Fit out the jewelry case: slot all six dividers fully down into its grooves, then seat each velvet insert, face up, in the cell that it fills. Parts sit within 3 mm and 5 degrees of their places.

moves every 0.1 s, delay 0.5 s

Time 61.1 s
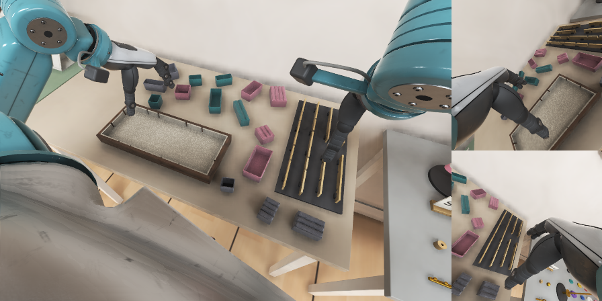C555 R552565308500600500558500581096t515488623i521606624m504606625e602530256 L460577345500600500442500419096t515512623i521394624m504394625e396573298 E536555

hold
L506497509
L516492522
L525487534
L531484541
L530484540
L525486535
L522488532e506411515
L520489530e514418510
L521490526e523440511
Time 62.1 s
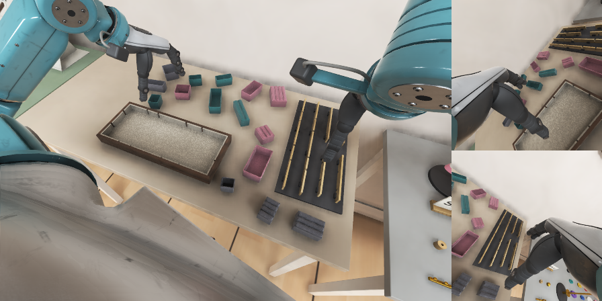C555 R552565308500600500558500581096t515488623i521606624m504606625e602530256 L468573355500600499441499419096t515512623i521394624m504394625e396564307 E536555

L515493518
L507497508
hold
hold
hold
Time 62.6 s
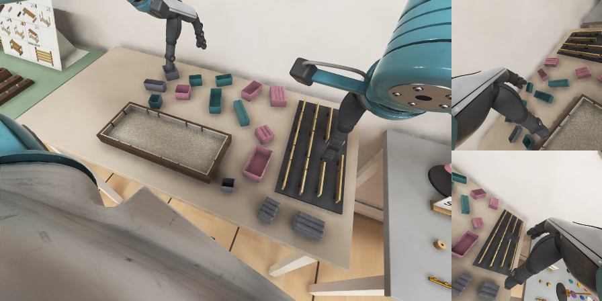C555 R552565308500600500558500581096t515488623i521606624m504606625e601530256 L480567373499600499442499419096t515512623i521394624m504394625e400522320 E536555

R500502500 L501502500
R500507500e502500500 L500507500e501505500
R500514501e503503501 L500514501e501512501
R501519501e503508502 L500520501e500519501
R501523501e504513503 L501524501e500522502
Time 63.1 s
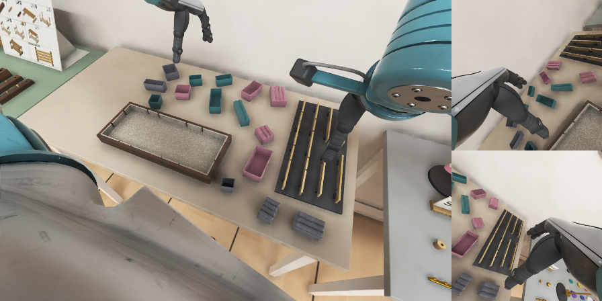C555 R552565309500600500558500581096t515488623i521606624m504606625e602530256 L483566376500600500442500419096t515512623i521394624m504394625e404514322 E536555

R501527500e504517504 L500527500e500526503
R500524500e503517504 L500524500e499527502
R500521500e503516505 L500521500e499526503
R500519500499500501500e502516505 L500519500e500525503
R500520500e502517505 L500520500499500501500e500525503
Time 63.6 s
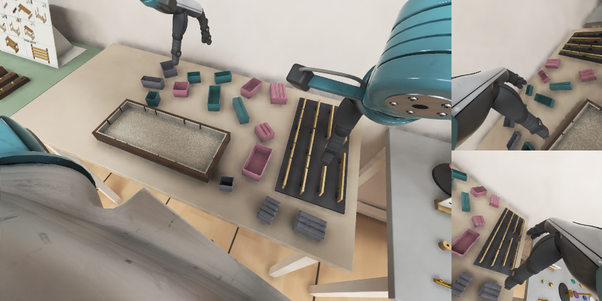C555 R551566307500600500558500581096t515488623i521606624m504606625e601526255 L482567375500600500442500419096t515512623i521394624m504394625e403512321 E536555

R500519501500500500500e502517506 L500520500e500526503
R500520500e502518507 L500520500e499530503
R500521500e503519507 L500521500e498534503
R500523500e503520507 L500523500e498537503
R500524500e503521508 L500524500e498541504
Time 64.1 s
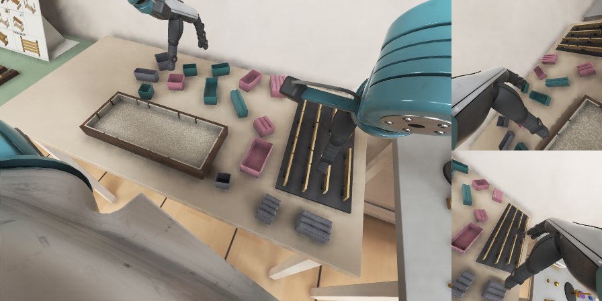C555 R549567304499600499559501581096t515488623i521606624m504606625e601524254 L480568372500600500442500419096t515512623i521394624m504394625e401515319 E536555

R500523500e503521508 L500523500e499546505
R500522500e502520508 L500523500500500500500e501554506
R500520500e502518508 L500520500e503560508
R499520500e502518508 L500520500e507564509
R499518500e502516508 L500518499e509556508
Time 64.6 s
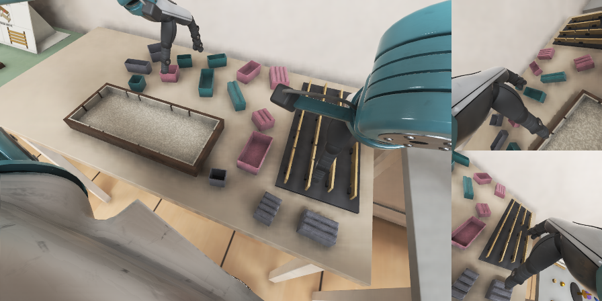C555 R546566300500600500558501581096t515488623i521606624m504606625e600523254 L477567368499600499442499419096t515512623i521394624m504394625e397521317 E536555

R500514499e502513507 L499514499500500500500e507542506
R500508498e501506505 L499508499e504525503
R499502499e499500502 L499502499
hold
hold
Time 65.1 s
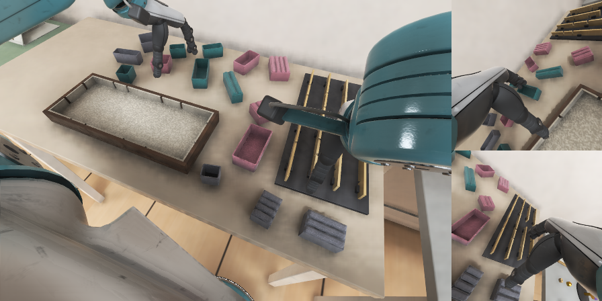C555 R543566296500600500558501581096t515488623i521606624m504606625e598521253 L474566364500600499442499419096t515512623i521394624m504394625e396539316 E536555

R501502501500500500500 L500502501500500500500
hold
B500501500
B499507499
B497515498
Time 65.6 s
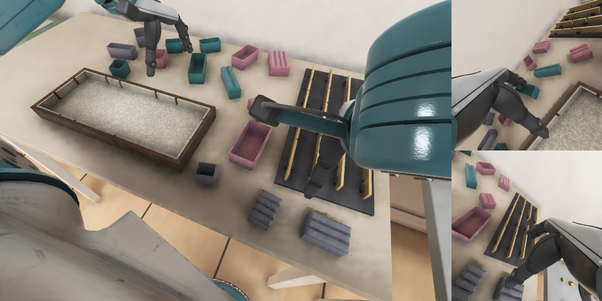C555 R540563293500600500558500581096t515488623i521606624m504606625e596518253 L472564361500600500442500419096t515512623i521394624m504394625e396545315 E536555

B494524496
B492533495
B491541494
B490548494
B489553493
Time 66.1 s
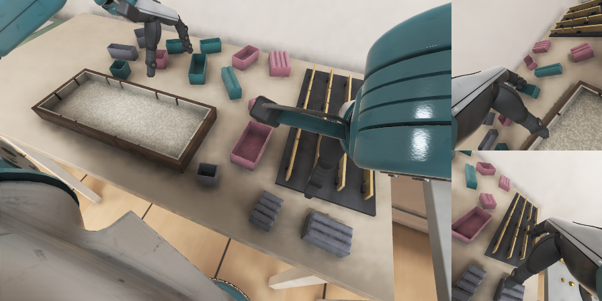C555 R541564293500600500558500581096t515488623i521606624m504606625e597518253 L472564361500600500442500419096t515512623i521394624m504394625e396545315 E536555

R499500500 B487558491
B486562491
B486565491
B486567490
B486568490
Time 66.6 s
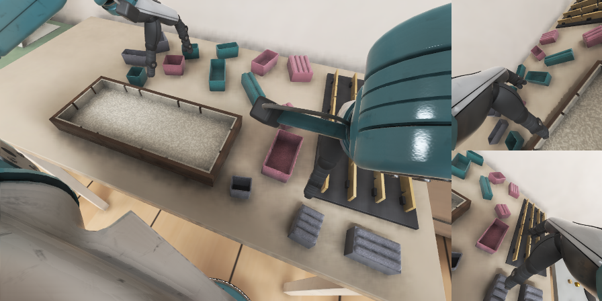C555 R541564293500600500558500581096t515488623i521606624m504606625e599518252 L472564361500600500442500419096t515512623i521394624m504394625e398545314 E536555

B486566490
B486564491
B487561491
B488557492
B489551493
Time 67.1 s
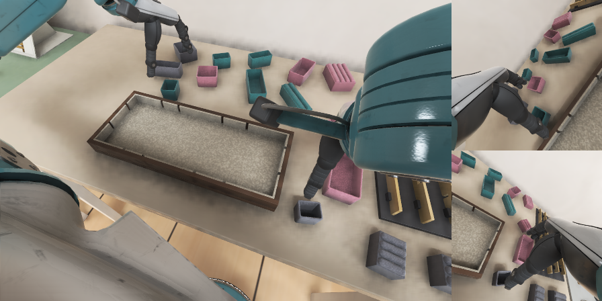C555 R541564293500600500558500581096t515488623i521606624m504606625e600518252 L472564361500600500442500419096t515512623i521394624m504394625e399545313 E536555

B490545494
B492537494
B493529495
B495521497
B497513499
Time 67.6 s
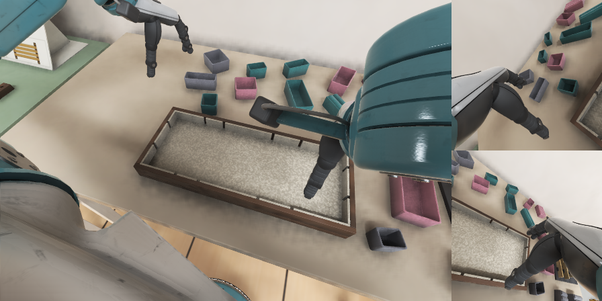C555 R541564293500600500558500581096t515488623i521606624m504606625e599518252 L472564361500600500442500419096t515512623i521394624m504394625e399545314 E536555

hold
hold
hold
hold
hold
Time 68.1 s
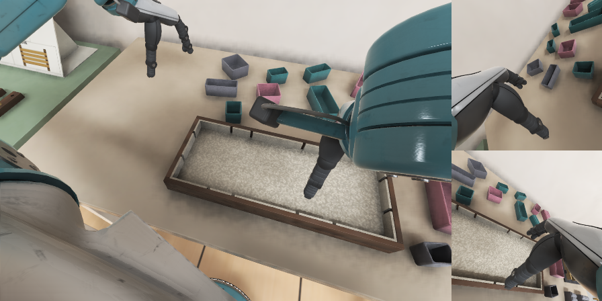C555 R541564293500600500558500581096t515488623i521606624m504606625e597518252 L472564361500600500442500419096t515512623i521394624m504394625e397545315 E536555

hold
hold
E488500
E462499
E429498
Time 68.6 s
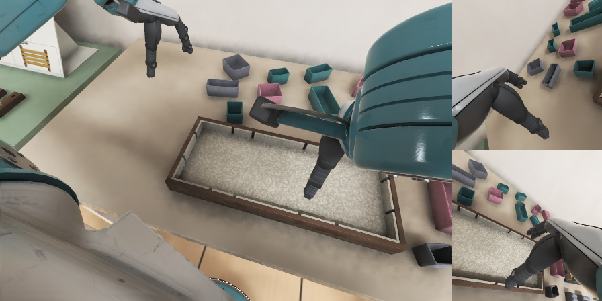C555 R541564293500600500558500581096t515488623i521606624m504606625e596518253 L472564361500600500442500419096t515512623i521394624m504394625e396545315 E536555

E402497
E391496
E400496
E427497
hold
hold
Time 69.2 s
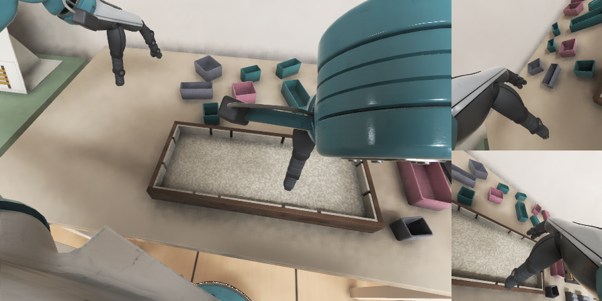C554 R529564299500600500542500591096t515488623i521606624m504606625e591518269 L449564353500600500458500409096t515512623i521394624m504394625e383545294 E525555

hold
hold
hold
hold
hold
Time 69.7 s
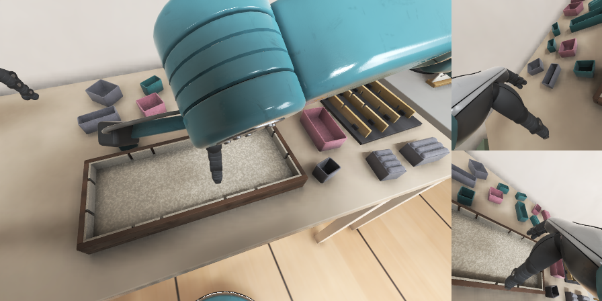C553 R500564303500600500501500600096t515488623i521606624m504606625e568518302 L404565319500600500499500400096t515512623i521394624m504394625e369546238 E501554

R510500511500504500500t500505501i500495501m500494500e511491497 L487500494
R520500522501509500500t500511501i500489501m500489500e522479493 L475500488
R527500529501513500500t500511501i500488501m500488500e526472489 L480501490
R529499532501514500500t500513500i500489500m500488500e523478489 L492500496500500501500
R531499534501514500500t500512500i500489500m500488500e524490492
R532500535501514500500t500512500i500489500m500488500e520501495 L500501500
R532500535501515499500t500512500i500489500m500488500e520503496
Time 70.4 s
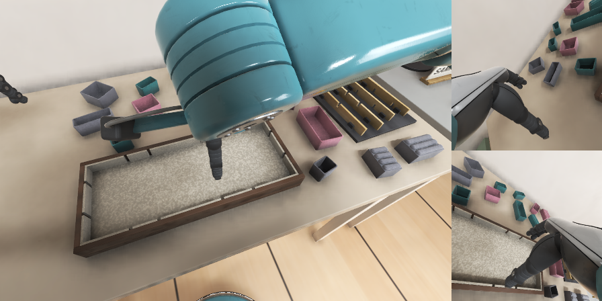C553 R502564306500600500504500600096t515491624i521602625m504603625e569517303 L400564317501600500500500400096t515512623i521394624m504394625e369549236 E500554

R532500535502515499500t500511500i500489500m500488500
R532500535502515499500t500510500i500488500m500488500
R532501535501514499500t500509500i500489500m500489500
R531500535501514499500t500508500i500494500m500495500
R531500535502515499500t500503500i500496500m500497500
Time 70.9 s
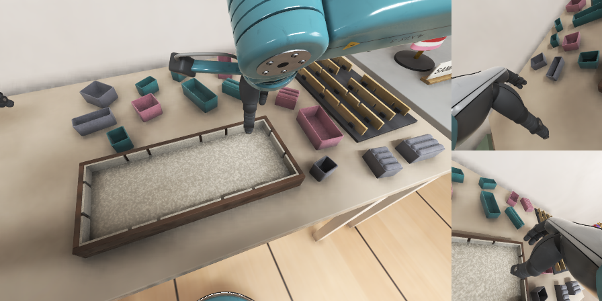C553 R517564324500600501529499596057t515510624i521583626m504583625e582509298 L396564315500600500500500400096t515512623i521394624m504394625e371556235 E500554

R531500535502515499500t500503500
R532500535501515499500t500503499i500496499m500497499
R532500535501514499500t500502500i500500499m500499500
R531500535502514499500i500501500
R531501535502514499500
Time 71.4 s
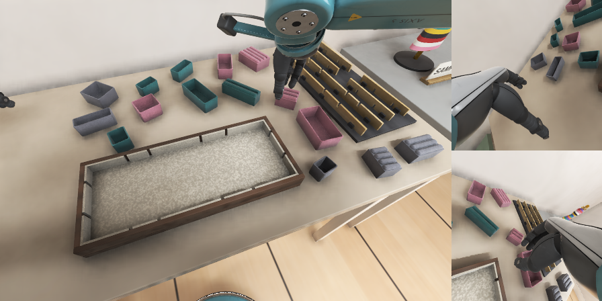C553 R534564343502600503554497584028t515525625i521568626m504568625e589512297 L396565315500600500500500400096t515512623i521394624m504394625e371556235 E500554

R531501534502515499500
R530505533501515499500
R527511531501514499500
R523520527501513499500
R518525522502513498500
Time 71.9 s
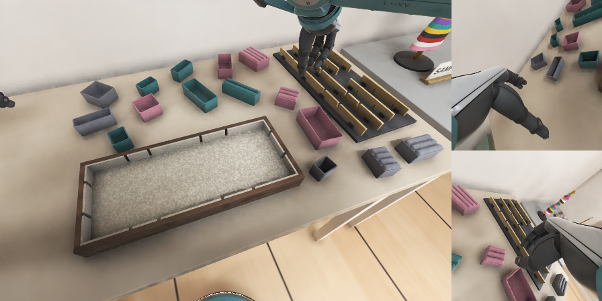C553 R549564359504600503572495569024t515527624i521566625m504566625e589514298 L396565315500600500500500400096t515512623i521394624m504394625e371556235 E500554

R511527514502511498500
R504525506501508499500
R500516502501505500500
hold
hold
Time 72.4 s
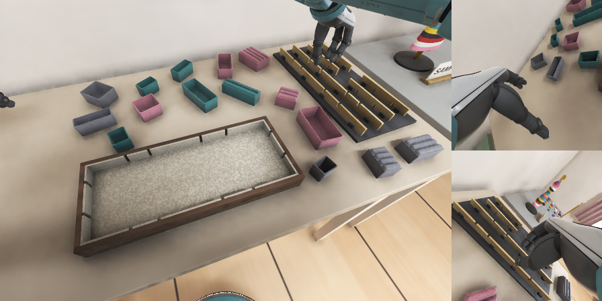C553 R566570377506600503589493545024t515527625i521567625m504566625e580520302 L396565315500600500500500400096t515512623i521394624m504394625e371556235 E500554

R500500500
hold
hold
R500514500t500505500i500495500m500495500
R500527499
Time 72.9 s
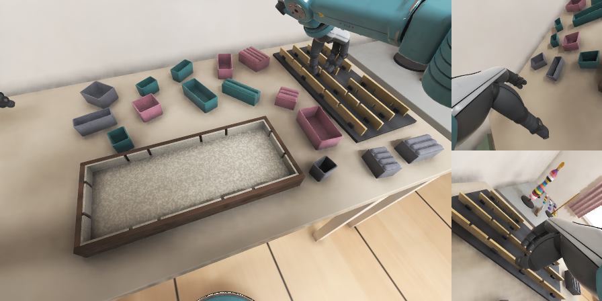C553 R568578380508600503593491535024t515527625i521567625m504566625e573527304 L396565315500600500500500400096t515512623i521394624m504394625e371556235 E500554

R500528499t500505500i500494500m500495500
R500518500t500505500i500494500m500494500
R499508500t500505500i500494500m500495500
Rt500505500i500494500m500494500
Rt500505500i500494500m500494500
R500500500t500505500i500494500m500494500
Rt500504499i500497499m500499499
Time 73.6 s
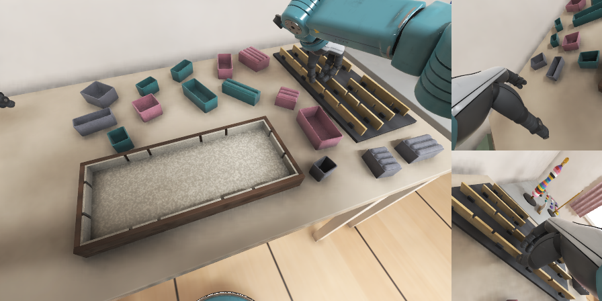C553 R568585380508600503593491535016t515531625i521562626m504562626e573531304 L396565315500600500500500400096t515512623i521394624m504394625e371556235 E500554

Rt501512495i499493496m500498497
Rt502519492i499489494m500495496
R500499500t502520492i499488495
R500492500m501493497
R500483500i499487495
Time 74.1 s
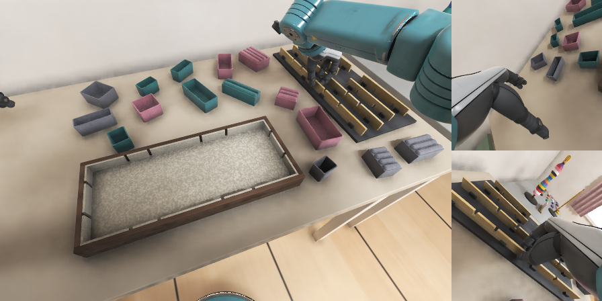C553 R568589380508600503593491535002t515537625i521554626m504554626e573532304 L396565315500600500500500400096t515512623i521394624m504394625e371556235 E500554

R500475500499499500500
R499471499499496500500
R491467493500490500500
R481466484500484500500
R470476476500481500500
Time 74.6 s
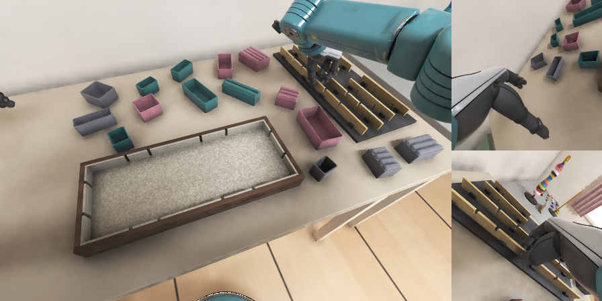C553 R568588380508600503593491535000t515539624i521553626m504554625e573531304 L396565315500600500500500400096t515512623i521394624m504394625e371556235 E500554

R463489471500481500500
R459497469499481500500
R459499469499480500500
R459501469499480500500
R459501469500481501500
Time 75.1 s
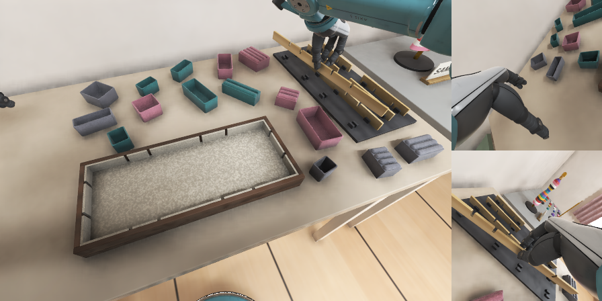C553 R564572377508600504587491548000t515539624i523553625m505554625e579521302 L396565315500600500500500400096t515512623i521394624m504394625e371556235 E500554

R459500468499481501500
R459500468499480500500
R459500469499480500500
R459500469499481501500
R460500469499481501500
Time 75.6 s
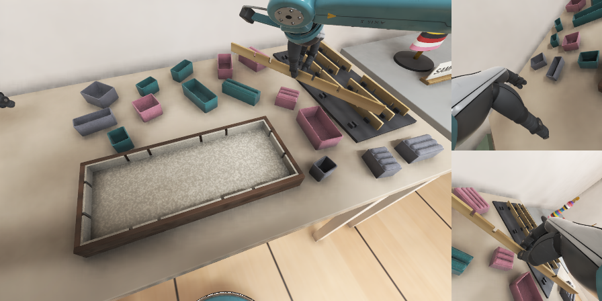C553 R543569361506600507565491576000t515539624i523553625m505554625e585516299 L396565315500600500500500400096t515512623i521394624m504394625e371556235 E500554

R460500469500480500500
R459500469500480500500
R459500469500481500500t503519492
R460500469499481501500
R460500469499480501500
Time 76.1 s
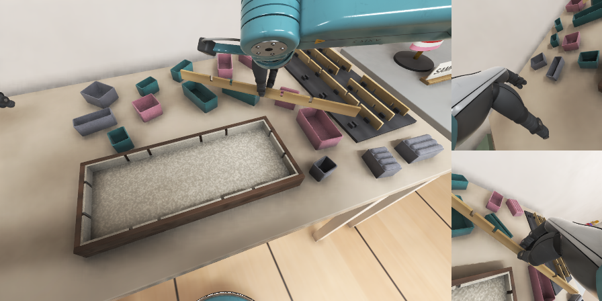C553 R521569344503600508534491594000t515539624i523553625m505554625e582514300 L396565315500600500500500400096t515512623i521394624m504394625e371556235 E500554

R460503469500480500500
R462505471500481500500
R471511478500484500500
R482516486499488501500
R492512494499494501500
